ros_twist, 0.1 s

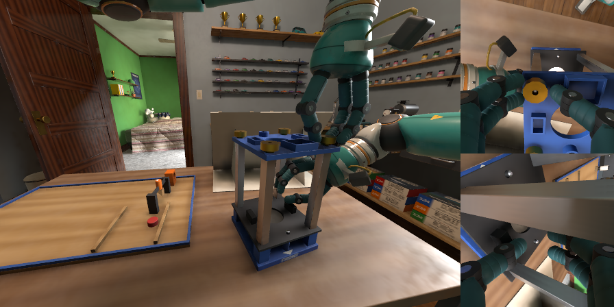R 528 13 98, -23 78 -58, -17 56 81, 22, tips 0 -20 145, 12 19 146, -12 19 146. L 487 -36 240, 0 0 -100, -60 80 0, 27, tips 0 22 145, 12 -22 146, -12 -21 146. Base. Head 19 17. Camera 196 31 285, 90 32 -30, 33 -94 0

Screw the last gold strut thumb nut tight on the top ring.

right_twist: {linear: {x: 0.000, y: 0.000, z: 0.000}, angular: {x: 0.00, y: 0.00, z: 0.00}}
right_gripper: {position: 0.024}
right_thumb: {thumb_x: 0.000, thumb_y: 0.000, thumb_z: 0.000}
right_index: {index_x: 0.000, index_y: 0.000, index_z: 0.000}
right_middle: {middle_x: 0.000, middle_y: 0.000, middle_z: 0.000}
left_twist: {linear: {x: -0.004, y: -0.007, z: 0.022}, angular: {x: 0.00, y: 0.00, z: 2.17}}
left_gripper: {position: 0.028}
left_thumb: {thumb_x: 0.000, thumb_y: 0.000, thumb_z: 0.000}
left_index: {index_x: 0.000, index_y: 0.000, index_z: 0.000}
left_middle: {middle_x: 0.000, middle_y: 0.000, middle_z: 0.000}
cmd_vel: {linear: {x: 0.000, y: 0.000}, angular: {z: 0.00}}
head: {pan: 0.00, tilt: 0.00}
